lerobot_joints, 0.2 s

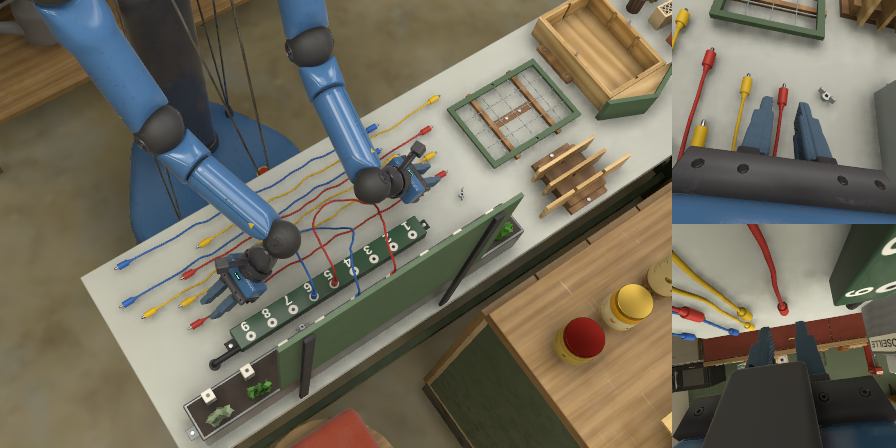R joints -17 22 60 -48 -98 -73, 539 -242 55, 0 -76 -64, 100 0 0, 26. L joints -9 19 65 -49 -93 -80, 539 314 56, 1 77 -64, 100 -1 0, 26. Torso joints 757. Base. Camera 997 -348 1620, -28 25 -93, 56 83 6
{"right_j1.pos": -17.5, "right_j2.pos": 22.1, "right_j3.pos": 60.2, "right_j4.pos": -47.5, "right_j5.pos": -97.9, "right_j6.pos": -72.7, "right_grip.pos": 28, "left_j1.pos": -9.0, "left_j2.pos": 18.7, "left_j3.pos": 65.3, "left_j4.pos": -49.3, "left_j5.pos": -92.7, "left_j6.pos": -80.1, "left_grip.pos": 28, "t1.pos": 756.8, "forward.pos": 0.0, "left.pos": 0.0, "turn_left.pos": 0.0}

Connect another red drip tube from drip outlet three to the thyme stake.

{"right_j1.pos": -14.7, "right_j2.pos": 21.7, "right_j3.pos": 58.1, "right_j4.pos": -48.0, "right_j5.pos": -94.3, "right_j6.pos": -72.7, "right_grip.pos": 28, "left_j1.pos": -5.8, "left_j2.pos": 18.9, "left_j3.pos": 62.6, "left_j4.pos": -49.7, "left_j5.pos": -88.7, "left_j6.pos": -80.2, "left_grip.pos": 28, "t1.pos": 756.7, "forward.pos": -0.2, "left.pos": 0.0, "turn_left.pos": 0.0}
